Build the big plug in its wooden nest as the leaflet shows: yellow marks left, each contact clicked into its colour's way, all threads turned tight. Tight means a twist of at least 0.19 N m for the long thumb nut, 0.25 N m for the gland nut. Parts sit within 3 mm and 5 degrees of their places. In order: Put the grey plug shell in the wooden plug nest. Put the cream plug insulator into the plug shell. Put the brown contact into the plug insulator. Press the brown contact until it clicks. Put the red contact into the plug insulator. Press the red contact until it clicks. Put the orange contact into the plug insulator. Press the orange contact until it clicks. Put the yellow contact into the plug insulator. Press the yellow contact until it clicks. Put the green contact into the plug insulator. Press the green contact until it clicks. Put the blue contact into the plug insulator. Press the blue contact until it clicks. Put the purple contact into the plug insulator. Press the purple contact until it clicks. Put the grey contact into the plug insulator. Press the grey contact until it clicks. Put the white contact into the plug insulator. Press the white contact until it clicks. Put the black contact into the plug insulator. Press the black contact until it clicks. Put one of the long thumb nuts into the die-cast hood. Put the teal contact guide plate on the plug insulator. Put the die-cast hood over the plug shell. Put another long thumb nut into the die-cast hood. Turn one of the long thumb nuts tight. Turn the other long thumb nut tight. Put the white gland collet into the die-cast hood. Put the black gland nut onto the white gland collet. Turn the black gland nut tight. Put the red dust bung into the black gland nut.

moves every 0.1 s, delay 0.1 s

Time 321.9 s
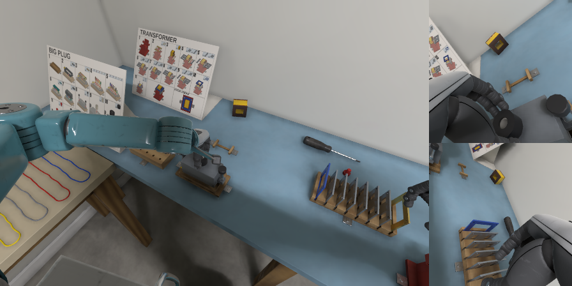C548 R604594286500600501474499597018t515524624i515570625m507543574e633537195 L491616338501600500494500400041t515481625i524425626m506425626e416562310 E515548

L500501500500491501500
L499501500
hold
L501500500500500500500t500496500i500504500m500504500
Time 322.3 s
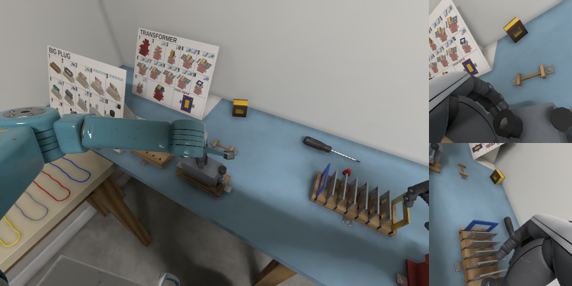C548 R604594286500600501474499597018t515524624i515570625m507543574e633537195 L491616338500600500503500400041t516481625i524425626m506425626e418563310 E515548

Lt500494500i500505500m500506500
L500500500500501500500i500505500
Lt500495500i500506500m500506500e499496502
L500500500500501500500t500499500i500501500m500502500
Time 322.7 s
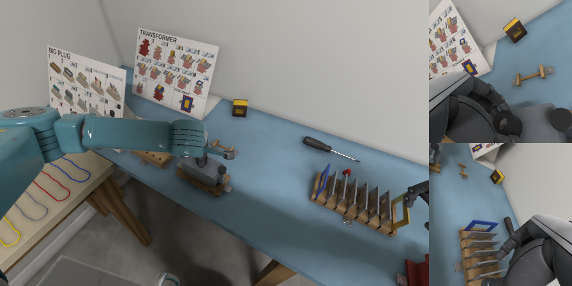C548 R604594286500600501474499597018t515524624i515570625m507543574e633537195 L491616338501600500502500400032t516477625i524430626m506430626e418562311 E515548

Lt500492498i499504499m500504498
L500501500500506500500t501486496i499506498m500507497
L499501500500523500500t501482495i499508498m500509496
L499500500500540500500
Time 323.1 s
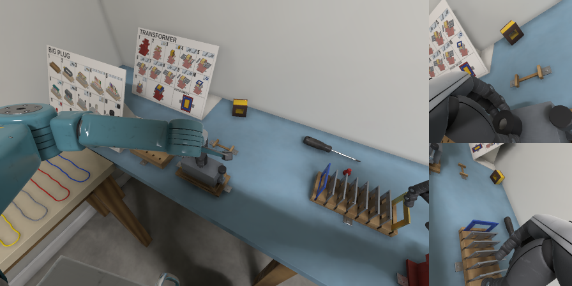C548 R604594286500600501474499597018t515524624i515570625m507543574e633537195 L491616338500600500487500401030t516476624i524431625m506431625e414560310 E515548

L499500500500549500500i499508498m500509497e467481489
L500500500500550500500
L500500500499546500500
L499500499499542500500e494477501
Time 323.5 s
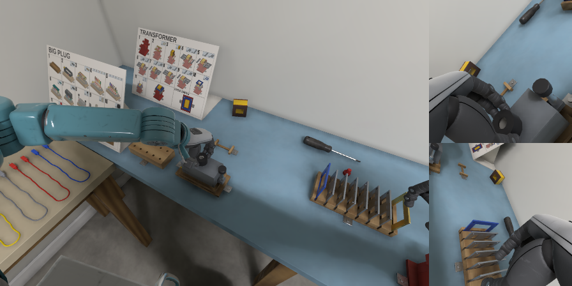C548 R604594286500600501474499597018t515524624i515570625m507543574e633537195 L491616338499600499426499433030t516476624i524431625m506431625e403553306 E515548

L499500500500539499500
L499500500500537499500
L500500501500536500500
L500500501500538501500
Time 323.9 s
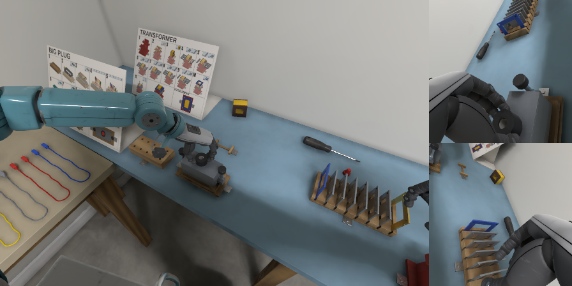C548 R604594286500600501474499597018t515524624i515570625m507543574e633537195 L491616338500600500402499482030t517475624i524431625m506431625e405547308 E515548

L500500501500541500500e519507509
L500500500500544500500t498483496
L500500500500547500500
L501500500499549500500
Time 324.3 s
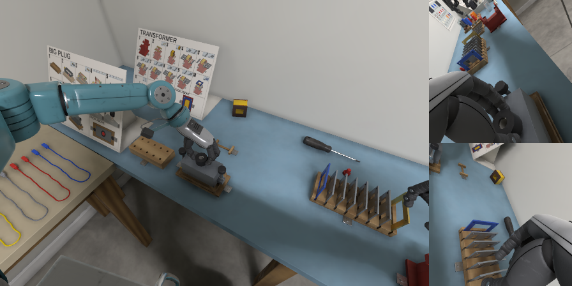C548 R604594286500600501474499597018t515524624i515570625m507543574e633537195 L491617339500600500410499543030t516475624i524431625m506431625e415551313 E515548

L501500500500550500500e546504514
L501500500500551500500
L501500500500551501500
L501500500500551501500e551497505
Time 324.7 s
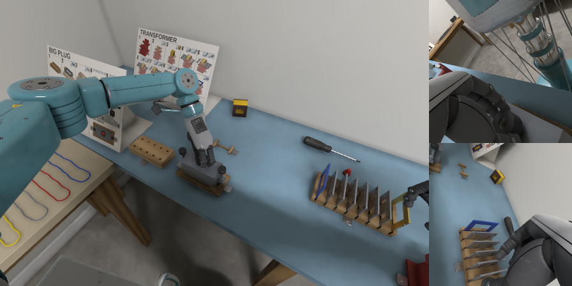C548 R604594286500600501474499597018t515524624i515570625m507543574e633537195 L491617339501600500462500593030t516475624i524431625m506431625e435552317 E515548

L501500500501551501500
L501500500500542501500
L501499499500522501500
L500499499500507501500
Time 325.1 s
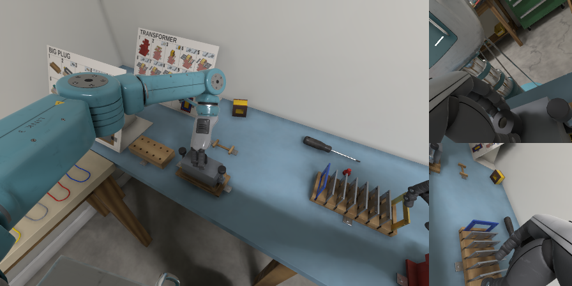C548 R604594286500600501474499597018t515524624i515570625m507543574e633537195 L491616339501600500517500599030t516475624i524430625m506431625e449551318 E515548

hold
L500500500
hold
hold
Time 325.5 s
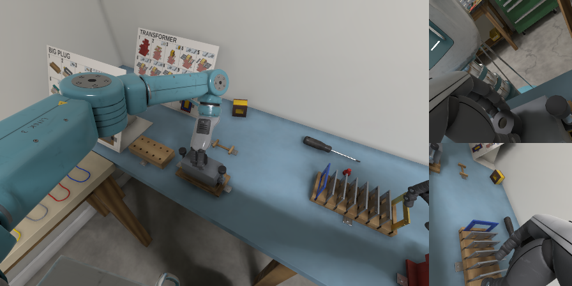C548 R604594286500600501474499597018t515524624i515570625m507543574e633537195 L491616339500600500518500598030t516475624i524431625m506431625e449551318 E515548

L500499500500499500500t499491498i499505499m500505499
L500500500500495500500t500499500i500501500m500501500
L500500500500479500500t500501500i500499500m500499500
L500500500500461501500t500501500i500498500m500499500e469500500
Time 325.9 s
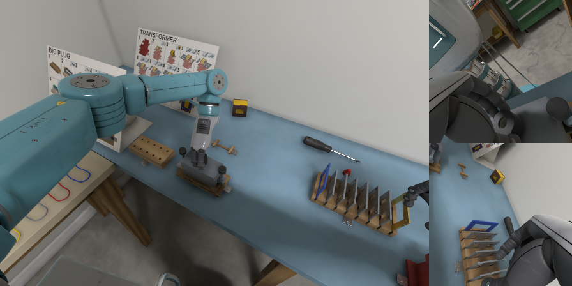C548 R604594286500600501474499597018t515524624i515570625m507543574e633537195 L491616339500600500504500600032t516477625i525430625m506429626e446552318 E515548

L499500500500452500500t500502500i500498500m500498500
L499500500500450500500t501502500i500497500m500497500
L499500499500449500500t501503500i500497500m500496500e449500492
L500500500500449500500t500503500i500498500m500497500
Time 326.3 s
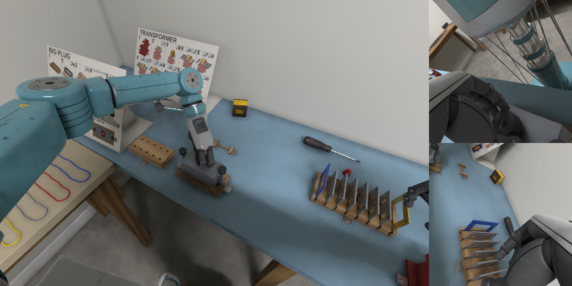C548 R604594286500600501474499597018t515524624i515570625m507543574e633537195 L491617339499600500437499578038t516479625i525426625m506426626e427552316 E515548

L500500500500450499500m500499500
L499500499500451499500t499501500i499500500e458492486
L499500499500454499500
L500500500500458500500
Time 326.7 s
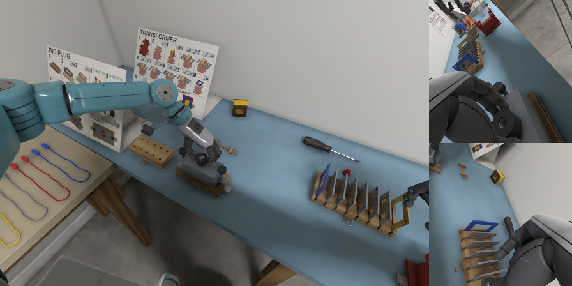C548 R604594286500600501474499597018t515524624i515570625m507543574e633537195 L491616339499600500401499517041t516481625i524426625m506425626e409549310 E515548

L500500499500461500500
L500500499500463499500
L501500498500465499500e489509492
L501500499500463500500e492529490
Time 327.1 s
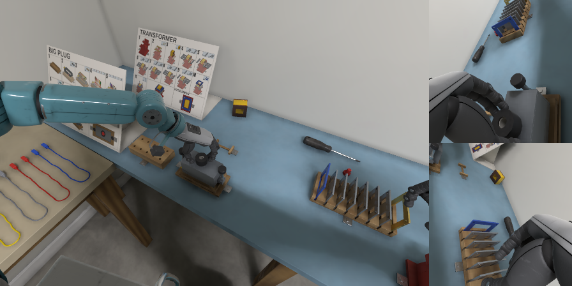C548 R604594286500600501474499597018t515524624i515570625m507543574e633537195 L491616338499600499407499463041t515481625i524426625m506425626e403547307 E515548

L500501501500457500500e498538490
L500500502501452500500
L500499502501450500500
L501499501501449500500
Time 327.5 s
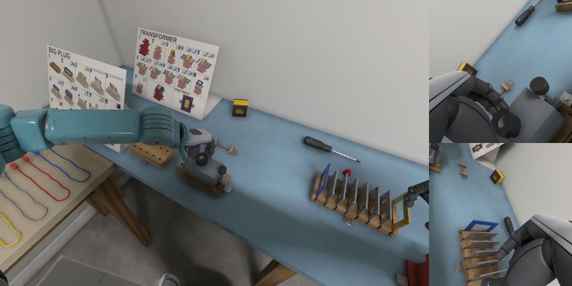C548 R604594286500600501474499597018t515524624i515570625m507543574e633537195 L491616338500600499450499413041t515481625i524426625m506425626e406560306 E515548

L501500501501449500500
L501500500501460500500
L500500500500480501500
hold
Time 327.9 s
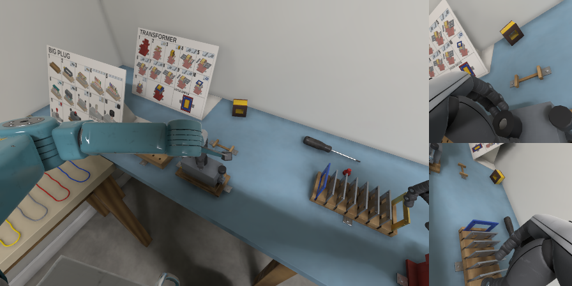C548 R604594286500600501474499597018t515524624i515570625m507543574e633537195 L491616338501600500503500400041t515481625i524426625m506425626e418567308 E515548

hold
hold
L501500499500501500500t500494500i500505500m500506500
hold
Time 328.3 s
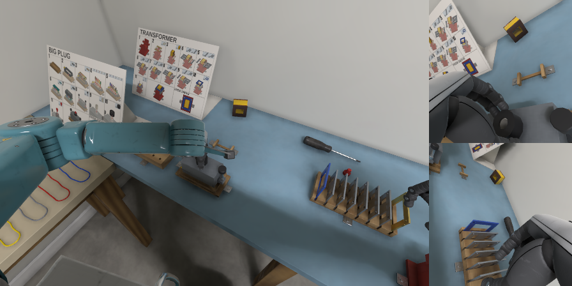C548 R604594286500600501474499597018t515524624i515570625m507543574e633537195 L491616338500600500503500400039t515480625i524426625m506426626e418567308 E515548

L500501500500501500500i500505500m500506500
Lt499500500i500501500m500502499
L499501500500501500500t500493498i500503499m500504498
L499500500500505500500t501487497i499506499m500506498
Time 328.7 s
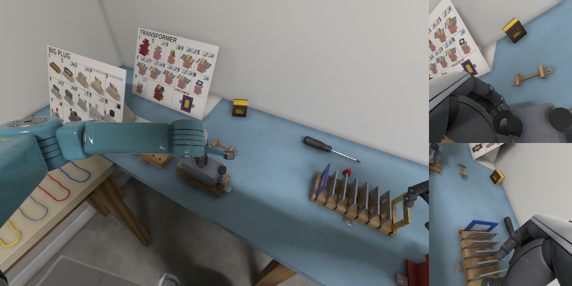C548 R604594286500600501474499597018t515524624i515570625m507543574e633537195 L491616338500600500501500400033t515477625i524429625m506430626e418567308 E515548

L500500500500521500500t501482495i499508498m500508497e482489497
L500500500500539500500i499508498m500508497
L499500500500548500500i499508498m500509497
L500500500500550500500
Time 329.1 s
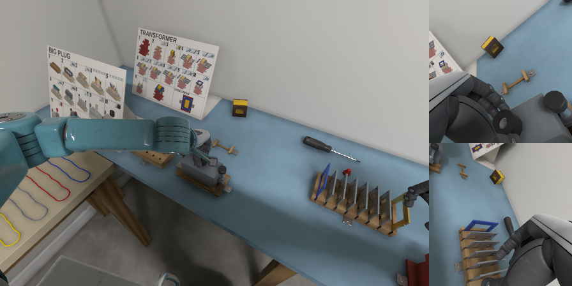C548 R604594286500600501474499597018t515524624i515570625m507543574e633537195 L491617338500600500455500411030t518475624i524430625m506431625e407561306 E515548

L500500500499547500500t498484496i499509498
L500500499499544499500m500508498e492476502
L500500499500535499500
L500500500500489500500t493485496e502507499
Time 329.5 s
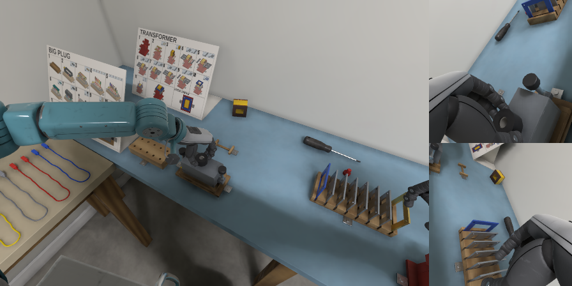C548 R604594286500600501474499597018t515524624i515570625m507543574e633537195 L491617338500600500412500453029t522475624i523430625m505432625e402553305 E515548

L501500499
hold
hold
hold
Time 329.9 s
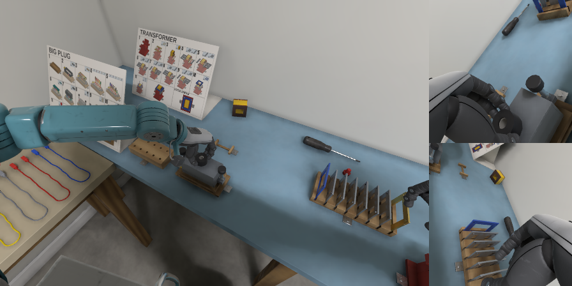C548 R604594286500600501474499597018t515524624i515570625m507543574e633537195 L491617338500600499423499436029t517475624i524430625m505431625e403556305 E515548

L500500500501500500500t498490498i499505499m501505499
Lt499498500i500501500m500501500
L499500500501499500500t500501500i500499500m500499500
L499500500500499500500t500501500i500498500m500499500
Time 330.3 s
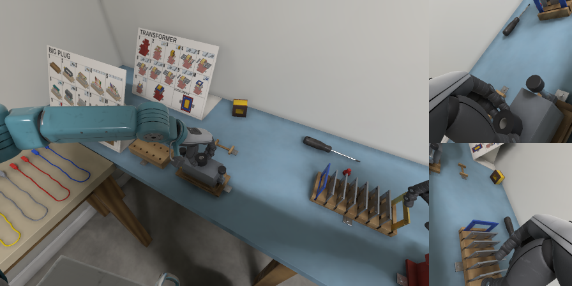C548 R604594286500600501474499597018t515524624i515570625m507543574e633537195 L491616338500600500424500435032t517477624i524429625m505430626e402557304 E515548

Lt500502500i500498500m500498500
Lt500502500i500498500m500498500
Lt500503500i500497500m500496500
hold
Lt499502500i500499500
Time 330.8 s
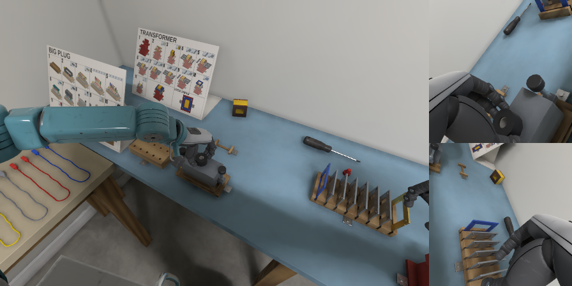C548 R604594286500600501474499597018t515524624i515570625m507543574e633537195 L491616338500600500424500435038t517479624i524426625m505426626e402556304 E515548

Lt498497500i500503500m501504500
Lt498495500i500505500m501506500
Lt499495500i500505500
Lt500495500i499505500m500501499
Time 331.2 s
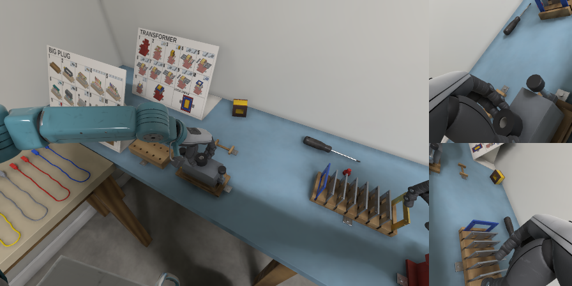C548 R604594286500600501474499597018t515524624i515570625m507543574e633537195 L491616338500600500424500435033t515477625i524429626m506429626e402556304 E515548

L500500500t500495499i499503499m500504498
Lt501483495i498508498m500510496
Lt502477493i499511497m500513496
Lm500512496
L500499500500501500500i499512497
L500499500500509500500
L500499500500518500500t502477493i498512497m499512496
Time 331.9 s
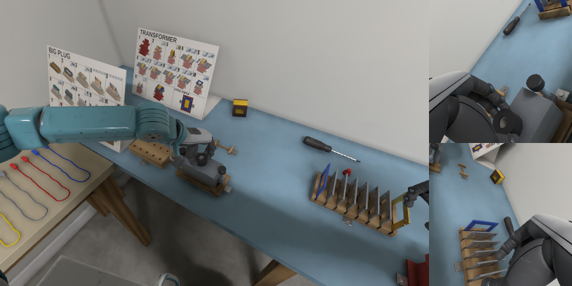C548 R604594286500600501474499597018t515524624i515570625m507543574e633537195 L490617338499600500421499439029t516475624i525430625m507431625e402556304 E515548

L500499500500523500500t501474491i498514496m499514495
L501499499500522500500t499471490i498515496m500514495
L501499499500517499500t497469489i498516496m500514495
L500500499500495500500t494469489
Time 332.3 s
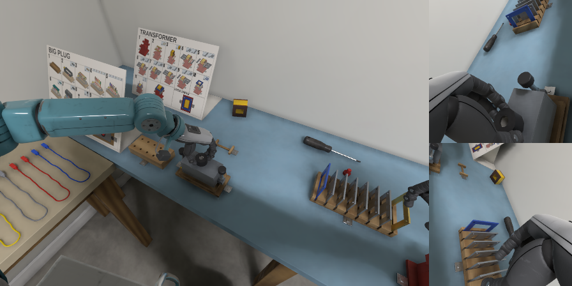C548 R604594286500600501474499597018t515524624i515570625m507543574e633537195 L490616339500600500407500464028t522475624i524430625m505432625e402553305 E515548

hold
hold
L500500500t494470489
hold
Lt496480494i499511498m501509497
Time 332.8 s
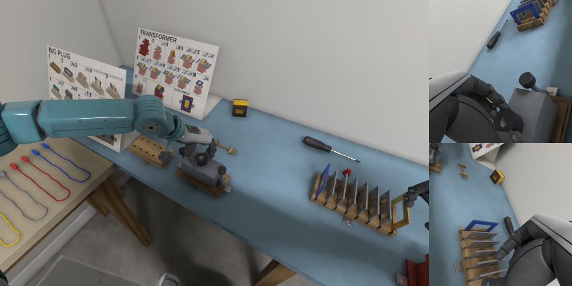C548 R604594286500600501474499597018t515524624i515570625m507543574e633537195 L490616339499600500411500455028t520474624i524429625m505432625e402554305 E515548

Lt499495499i500503499m500502499
Lt500501500i500499500m500499500
Lt500501500i500499500m500499500
Lt499502500i500498500m500498500
Lt499502500i500498500m500498500
Lt498508500i500493500m500493500
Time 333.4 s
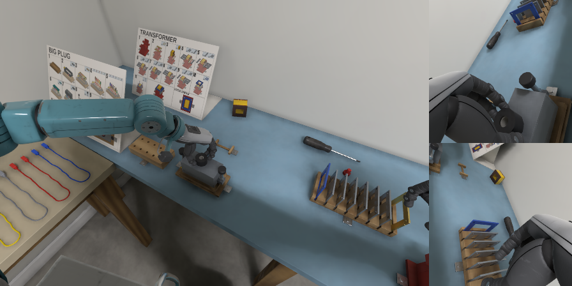C548 R604594286500600501474499597018t515524624i515570625m507543574e633537195 L490616339499600500411500455034t520477625i524427625m504429625e402554305 E515548

Lt496511500i500491500m501489500
Lt496508500i500494500m502491500
Lm502496500
Lt498501500
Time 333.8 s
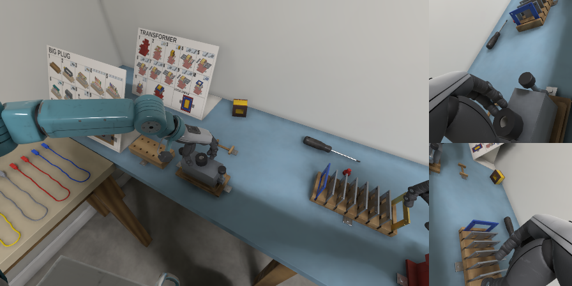C548 R604594286500600501474499597018t515524624i515570625m507543574e633537195 L490616339499600500411499455052t516487625i524419626m506419625e402554305 E515548

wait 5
L500499500
L500496500
L500491500
L500485500
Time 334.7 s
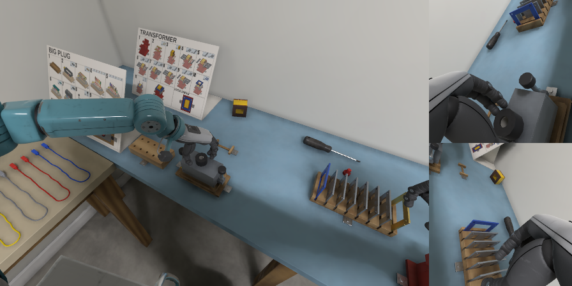C548 R604594286500600501474499597018t515524624i515570625m507543574e633537195 L490615339499600500411499455052t516487625i524419626m506420625e402553305 E515548

L500482500
L500485500
L500490500
hold
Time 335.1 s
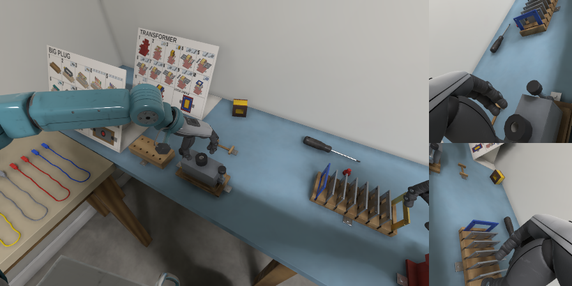C548 R604594286500600501474499597018t515524624i515570625m507543574e633537195 L490609339499600500411500455052t516487625i524419626m506420625e401551305 E515548

L500499500
hold
hold
R501501505t500501500i500499500
R502503513t500505499i500495499m500500499
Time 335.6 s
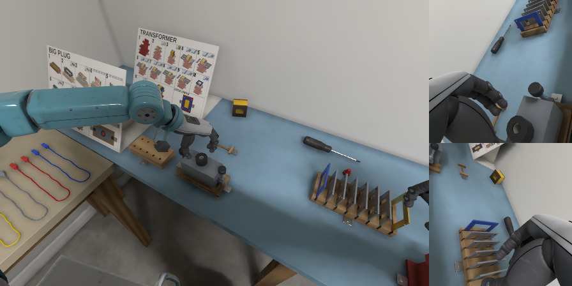C548 R604594287500600501474499597018t515524624i515570625m507543574e633537196 L490608339499600500411500455052t516487625i524419626m506420625e401551305 E515548

R505507524500501500500t500502500i500498500m499500500
R507509534500502500500t500504499i500496499
R508511543500502500500t500499500i500501500
R510513548500502500500
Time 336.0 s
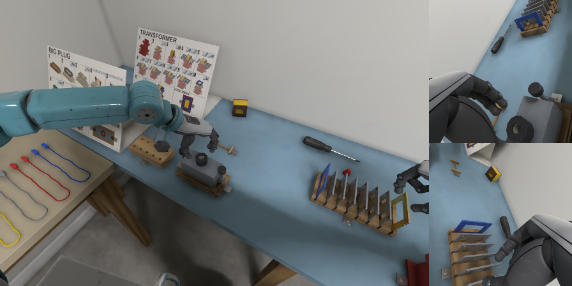C548 R607598301500600500476500597012t515527624i515567625m506543574e635541209 L490608339499600500411499455052t516487625i524419626m506420625e401551305 E515548

R510514550
R510513550500502499500
R510513550e491510546
R510514549501502499500e488509545
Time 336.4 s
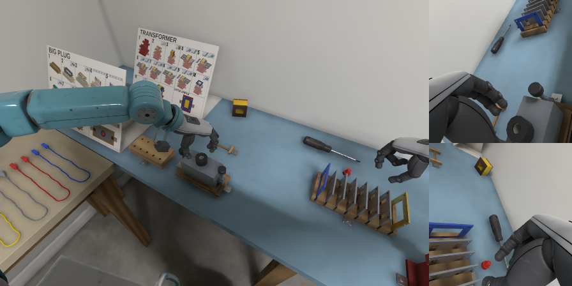C548 R611605325500600499479500598015t515526624i516568625m506543574e632546229 L490608338499600500411499455052t516487625i524419626m506420625e401551305 E515548

R509517546501503500500e485511543
R508522540e483514539
R506528529501502499500e485514528 L500500500
R504533517
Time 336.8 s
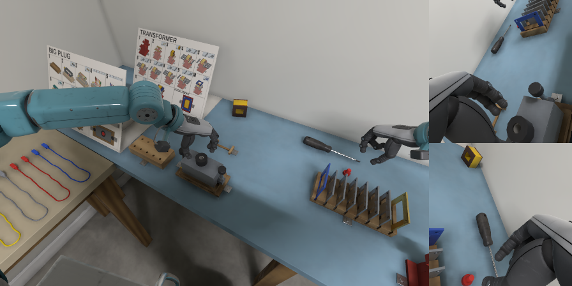C548 R614613339499600500481500598015t515526624i516568625m506543574e626552245 L490608338499600500411499455052t516487625i524419626m506420625e401551305 E515548

R503535507
R502534502
R501527500
R500517500
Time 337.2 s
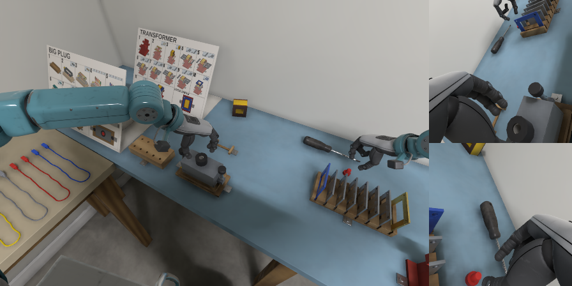C548 R615627341500600500482500598015t515526624i516568625m506543574e622558249 L490608339499600500411499455052t516487625i524419626m506420625e401550305 E515548

R500508500
hold
hold
hold
R500503500
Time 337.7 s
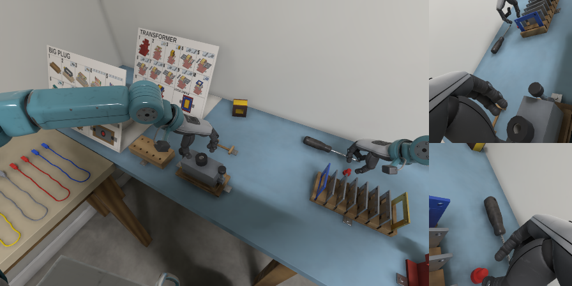C548 R615629341500600500482500598015t515526624i516568625m506543574e621559249 L490608339499600500411499455052t516487625i524419626m506420625e401550305 E515548

R500506500499501500500
R499511500
R499515500
R499514499
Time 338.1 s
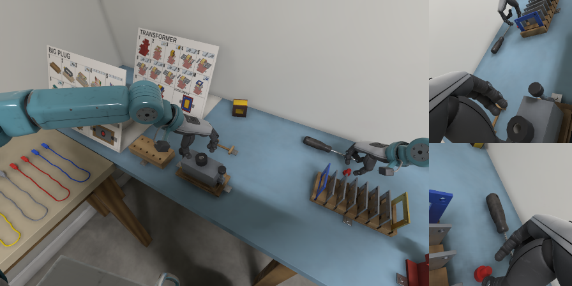C548 R614633341500600500483501598015t515526624i516568625m506543574e620562250 L490608339499600500411499455052t516487625i524419626m506420625e401550305 E515548

R500509499
R500504500
hold
hold
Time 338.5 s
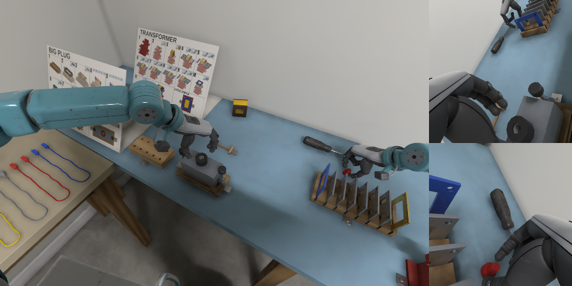C548 R614636341500600500483501599015t515526624i516568625m506543574e619563250 L490608339499600500411499455052t516487625i524419626m506420625e401550305 E515548

hold
Li499499500m500501500
Lt500506501i498493501m499511495
Lt500515501i495484501m498526481
Lt500521499i494482500m499533462
Lt500519497i494483497m501524457
Li496490497m501511469
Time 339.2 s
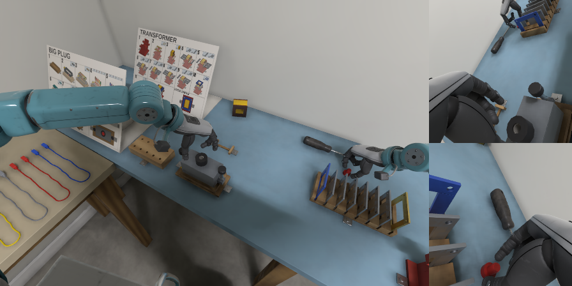C548 R614636341500600499483501599015t515526624i516568625m506543574e619563250 L490608339499600500411499455062t515504625i519401626m505451598e401550305 E515548

Li497495498m501503486
Lm500501495
Lt500501500
hold
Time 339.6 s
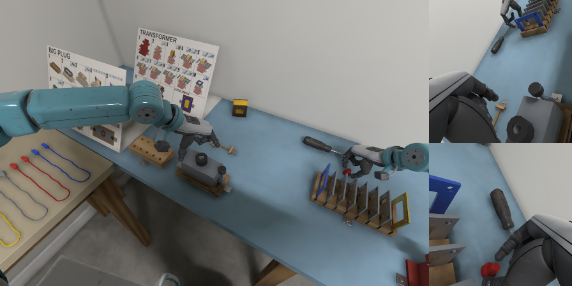C548 R614636341500600499483501599015t515526624i516568625m506543574e619563250 L490608339499600500411499455071t515512623i515394624m506456575e401550305 E515548

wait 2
Rt500502500i499499500 Lt500491502i500503501
Rt500504500i499497500 Lt500486502i500508502
Ri500497500 Lt500484501i500511501
Rt500503500i500496500 Lt500488500i500512501
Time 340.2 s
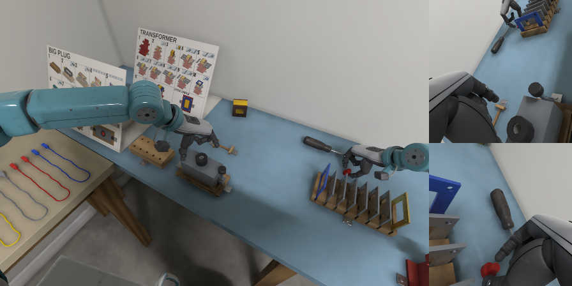C548 R615636341500600499483501599011t515529624i515566625m506543574e619563250 L490608339499600500411499455055t515500625i515402626m506456575e401550305 E515548

Rt500503500i500496500 Lt500490500i500511500
Ri500496500 Lt500488500i500512500
Rt500503500i500496500 Lt500486500i500511500
Rt500503500i500496500 Lt500488500i500511500
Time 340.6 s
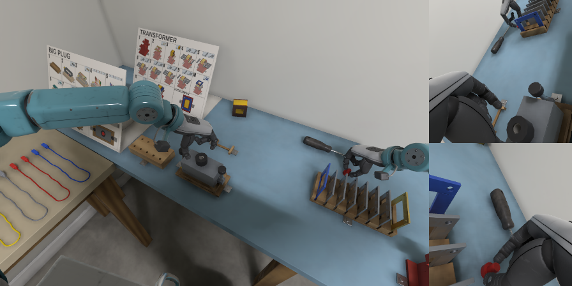C548 R615636341500600499483501599006t515532624i515562625m506543574e619563250 L490608339499600500411499455034t515486625i515417626m506456575e401550305 E515548

Ri501496500 Lt500491500i500512500
Rt500503500i501496500 Lt500501500i500502500
Rt500503500i501496500 Lt500496499i500506499m500500498
Rt500499500i500499500 Lt500498500i500504500m501500500
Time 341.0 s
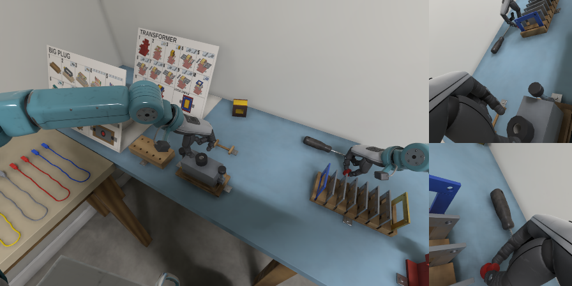C548 R614636341500600500483501599002t515534624i516559626m506543574e619563250 L490608339499600500411499455024t515480625i515424625m506457574e401550305 E515548

Rt500502499i500497499 Lt500498500i500504500
Rt501507498i501493497m501500497 Lt500495499i500507499m500500499
R500499500t501510497i501491497 Lt500499500i500502500m499500500
R500493500m500500497 Li499500500
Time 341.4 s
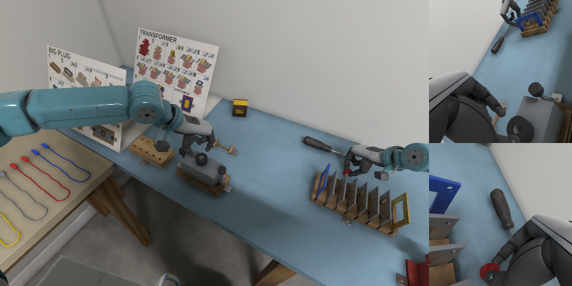C548 R614636341500600499483501599001t515535624i516557625m506543572e619563250 L490608339499600500411499455016t516475624i515431625m506457573e401550305 E515548

R500485500t501509497m500500497 Lt500502500i500498500m500500501
R500472500m500500497 Li500499500
R501460500i502491497m500500497e511479494 Lt500501500
R500451500m500500497e511475494
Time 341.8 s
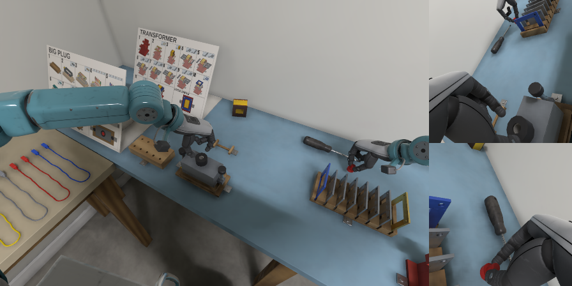C548 R615625341500600500483500599000t516535623i516557625m506543569e623557248 L490608339499600500411499455019t515477624i515429625m506457574e401550305 E515548

R498448500500500502500e509477495
R491449499499501505500i501491497m500500497e507479494
R481456496498503509500 L500499500
R470466495497507518500m500500497 L499496500499500497500
